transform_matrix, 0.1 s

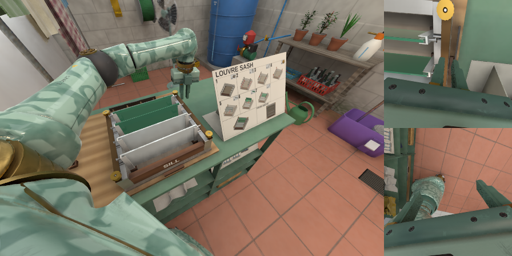R 402 -364 1058, -1 -1 -100, -1 -100 1, 110. L 606 337 890, -8 3 -100, 77 -63 -8, 15. Base. Head 32 49. Camera 190 40 1243, 56 34 -75, 52 -85 0
right matrix: 1.000 -0.007 -0.007 0.402 -0.007 -1.000 -0.008 -0.364 -0.007 0.008 -1.000 1.058; gripper: 0.110
left matrix: 0.627 0.775 -0.083 0.606 0.779 -0.626 0.032 0.337 -0.027 -0.085 -0.996 0.890; gripper: 0.015
base: 0.000 0.000 0.000
head: 0.550 0.851

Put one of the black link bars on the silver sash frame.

right matrix: 1.000 -0.007 -0.007 0.402 -0.007 -1.000 -0.007 -0.363 -0.007 0.007 -1.000 1.058
left matrix: 0.510 0.857 -0.079 0.618 0.860 -0.509 0.030 0.325 -0.015 -0.084 -0.996 0.855
